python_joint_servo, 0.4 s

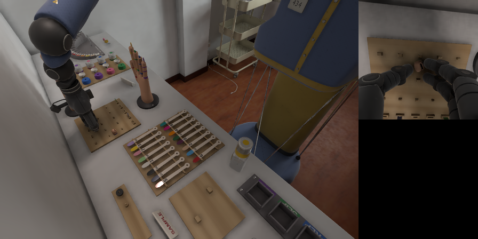R joints 106 28 -127 79 -64 17 -136, 919 -268 814, 2 -3 -100, 11 -99 3, 18, tips 0 -21 177, 15 20 178, -15 20 178. Torso joints 615. Base. Camera 853 332 1365, -32 -58 -75, -85 53 -5
arm.servo_j([1.846, 0.489, -2.211, 1.375, -1.119, 0.291, -2.370])
arm.gripper.move(0.018)
arm.move_thumb(0.000, -0.021, 0.177)
arm.move_index(0.015, 0.020, 0.178)
arm.move_middle(-0.015, 0.020, 0.178)
torso.move(0.615)
base.move(0.000, 0.000, 0.000)

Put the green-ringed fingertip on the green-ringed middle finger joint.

arm.gripper.move(0.007)
arm.move_thumb(0.000, -0.016, 0.177)
arm.move_index(0.015, 0.015, 0.178)
arm.move_middle(-0.015, 0.012, 0.178)
